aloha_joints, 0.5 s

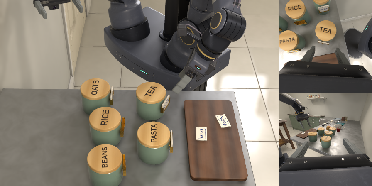R joints 4 8 -4 120 75 68 45, 411 -77 202, 28 95 -11, 96 -27 10, 110. L joints 89 -13 44 106 24 74 64, 336 364 132, 29 -37 -88, -87 -48 -9, 64. Torso joints 447. Camera 1056 937 903, -52 -53 -67, -72 70 0
[1.562, -0.218, 0.767, 1.853, 0.413, 1.288, 1.119, 0.58, 0.074, 0.136, -0.077, 2.101, 1.309, 1.188, 0.784, 1.00, 0.447]

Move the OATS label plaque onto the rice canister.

[1.510, 0.012, 1.021, 1.770, 0.063, 1.252, 1.399, 0.58, 0.075, 0.136, -0.077, 2.101, 1.309, 1.189, 0.784, 1.00, 0.447]
